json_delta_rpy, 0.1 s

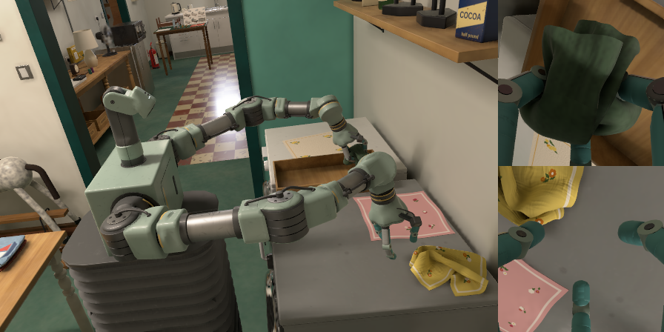R 699 -132 953, 24 -1 -97, -97 4 -25, 70, tips 0 -43 146, 37 22 147, -37 22 147. L 727 360 965, 44 9 -89, -48 -81 -32, 26, tips 0 22 146, 17 -10 146, -18 -11 146. Base. Camera 376 -937 1652, -4 89 -46, 99 -2 -13

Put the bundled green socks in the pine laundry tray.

{"right": {"grip": 0.50}, "left": {"position": {"x": 4.1, "y": 0.5, "z": -13.0}}}
